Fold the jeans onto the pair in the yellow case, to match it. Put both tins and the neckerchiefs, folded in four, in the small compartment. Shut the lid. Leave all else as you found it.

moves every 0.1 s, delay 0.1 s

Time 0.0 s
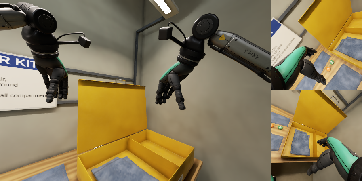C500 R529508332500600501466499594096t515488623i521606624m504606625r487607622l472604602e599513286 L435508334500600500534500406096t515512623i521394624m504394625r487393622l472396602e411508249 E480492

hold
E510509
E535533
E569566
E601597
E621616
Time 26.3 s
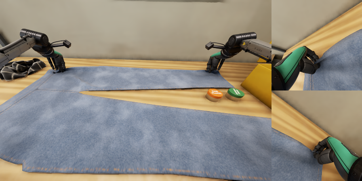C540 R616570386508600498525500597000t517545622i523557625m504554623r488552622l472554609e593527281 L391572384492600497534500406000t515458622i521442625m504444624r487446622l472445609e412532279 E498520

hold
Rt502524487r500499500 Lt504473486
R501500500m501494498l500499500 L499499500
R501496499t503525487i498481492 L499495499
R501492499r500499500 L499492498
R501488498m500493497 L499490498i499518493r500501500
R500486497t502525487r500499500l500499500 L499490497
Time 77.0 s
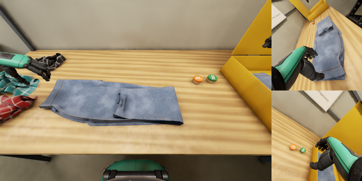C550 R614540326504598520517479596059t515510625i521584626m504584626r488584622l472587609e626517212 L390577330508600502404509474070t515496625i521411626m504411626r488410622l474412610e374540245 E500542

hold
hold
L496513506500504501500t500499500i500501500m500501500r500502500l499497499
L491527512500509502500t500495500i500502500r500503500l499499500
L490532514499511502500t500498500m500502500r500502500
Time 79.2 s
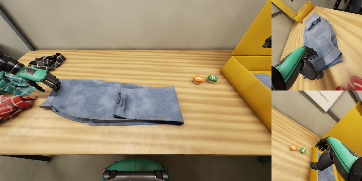C551 R614540326504598520517479596059t515510625i521584626m504584626r488584622l472587609e626517212 L384602337504600500400504497060t515491624i521416626m504415625r488415622l473413610e384551262 E500542

L501506500500500498500
L501506500
L500506500
L500506499
L500507499
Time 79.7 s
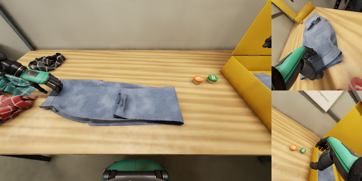C551 R614540326504598520517479596059t515510625i521584626m504584626r488584622l472587609e626517212 L385606337506600500400506497060t515491624i521416626m504415625r488415622l473413610e385553263 E500542

L500506500
L500506500
hold
hold
L502502500t500497500i500502500m500503501r500503500l500501500
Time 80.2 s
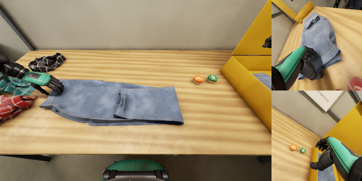C550 R614540326504598521517479596059t515510625i521584626m504584626r488584622l472587609e626517212 L385608337506600500400506497060t515491624i521416626m504415625r488415622l473413610e385553263 E500542

L503502500t500496500m500501501r500506500l500505500
L504502500t501489499i500505499m500502500l500506500
L504502500t500496500i500504500m500504500l500502499
L504502500t500497500i500505500m500504500r500503500l500503499
L503502500t499497501i500504501m500504501r500505500l500504500
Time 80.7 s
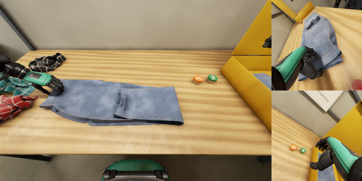C550 R614540326504598520517479596059t515510625i521584626m504584626r488584622l472587609e626517212 L387608337506600500400506497047t515483624i521422625m504421624r488421622l473419609e385553262 E500542

L503502500i500504500m500504501l500505500
L503502500t500497500i500502500m500500501r500506500l500506500
L503503500t501488498i500506499m500503500r500506500l500506500
L503503500t501481495i499510498m500504499r500505500l500505500
L503503500t501480495i499511498m500505499r500504500l500504500
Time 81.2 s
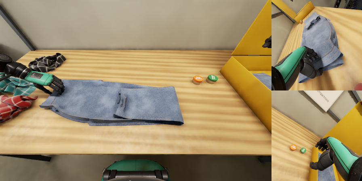C550 R614540326504598520517479596059t515510625i521584626m504584626r488584622l472587609e626517212 L388608337506600500400506497035t515477624i521428625m504427624r488429622l473427609e385554262 E500542

L502502499t501485496i500510498m500505499r500504500l500504500
L501502499i500508499m500504500r500504500l500504500
Lt501494499i500507499m500504500r500504500l500504500
L501502500t500495499i500506499m500504500
L501502500500500501500t500494499i500507499m500504500r500504500l500503500
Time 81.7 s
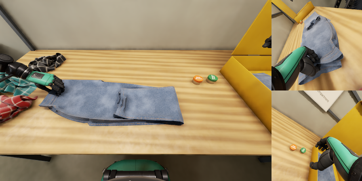C550 R614540326504598520517479596059t515510625i521584626m504584626r488584622l472587609e626517212 L390608337506600500400506497011t516461620i521437624m504434624r488435622l473433609e384554261 E500542

Lt500494499m500504500l500503500
L500503499t501493498i500507499m500504500r500504500l500503500
Lt501492497i500507498m500504499r500504500l500503500
L500503500t501491497i499507498m500504499l500503500
Li499507498m500504499r500503499
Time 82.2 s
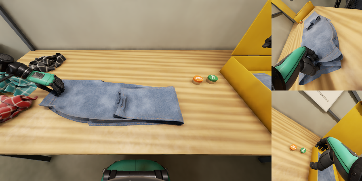C550 R614540326504598521517479596059t515510625i521584626m504584626r488584622l472587609e626517212 L390608337506600501400506497006t516460621i521440624m504437624r488439622l473439609e384554261 E500542

hold
Lt501491497i500508498m500504499r500503499l499501500
hold
Lt501490497m501505499r500503500l500501500
Ll500502500
Li500508497
L500504499t501489496m500505499r500503499
Li499509497
hold
L499503499
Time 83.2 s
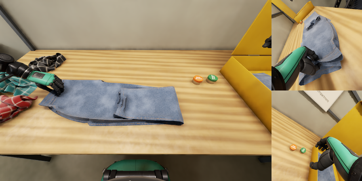C550 R614540326504598521517479596059t515510625i521584626m504584626r488584622l472587609e626517212 L390608337506600501400506497005t515460622i520442624m504439625r487442622l472441609e384554261 E500542

L500501500t502488496m500505498r500503500l500501500
L500498500
L501494499
L501491499i500509497l500501500e496492498
L502488500e497493499
L503485500t501488495
